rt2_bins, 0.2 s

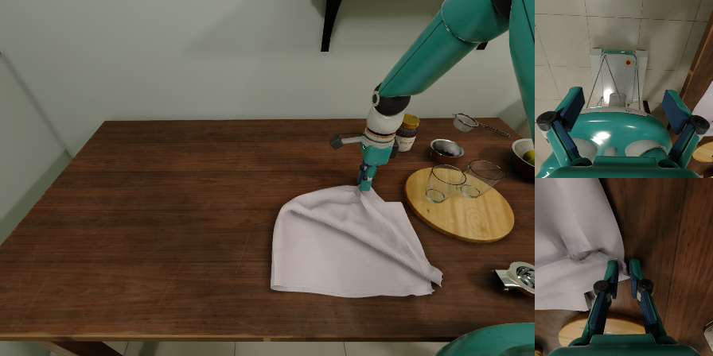R 112 -626 16, 0 5 -100, -7 -100 -5, 15. L 437 -35 232, 0 0 -100, 0 -100 0, 96. Camera 357 -134 506, 1 -72 -69, -100 0 -1

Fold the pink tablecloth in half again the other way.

0 128 131 128 129 127 128 236 128 128 128 128 128 128 0
